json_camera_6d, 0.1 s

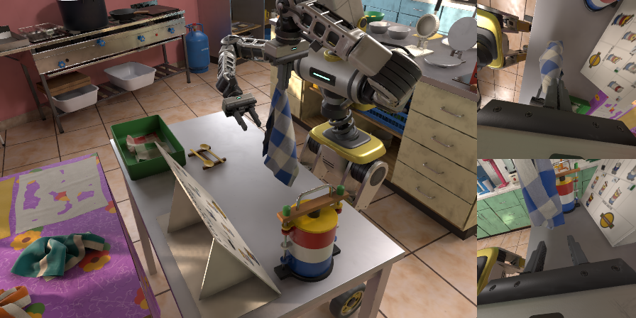R 43 -115 1197, 43 77 -48, -89 28 -35, 42. L 120 -202 960, -2 78 63, -82 35 -46, 2. Base. Camera 757, -4 -83 -56
{"right": {"position": [0.043, -0.115, 1.197], "rotation": [0.138, -0.577, -0.805, -0.894, 0.277, -0.352], "gripper": 0.042}, "left": {"position": [0.120, -0.202, 0.960], "rotation": [0.573, 0.526, -0.629, -0.819, 0.346, -0.458], "gripper": 0.002}, "base": [0.000, 0.000, 0.000]}

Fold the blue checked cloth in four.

{"right": {"position": [0.043, -0.112, 1.196], "rotation": [0.123, -0.611, -0.782, -0.894, 0.273, -0.354], "gripper": 0.042}, "left": {"position": [0.117, -0.201, 0.957], "rotation": [0.681, 0.467, -0.563, -0.731, 0.406, -0.548], "gripper": 0.000}, "base": [0.000, 0.000, 0.000]}
